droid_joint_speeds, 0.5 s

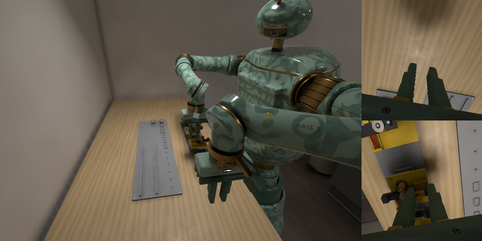R joints 104 10 -100 105 -118 96 -24, 398 17 93, 0 0 -100, 100 0 0, 19. L joints 125 73 -115 115 129 -103 -17, 429 365 147, 0 -1 -100, 100 0 0, 18. Torso joints 282. Base. Camera 567 620 495, -16 -87 -47, -99 17 1

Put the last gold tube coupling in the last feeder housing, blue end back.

[-0.02, 0.00, -0.01, 0.00, -0.02, -0.02, 0.01, 0.92, 0.00, 0.00, 0.00, 0.00, 0.00, 0.00, 0.00, 0.83, 0.000, 0.000, 0.000, 0.000]
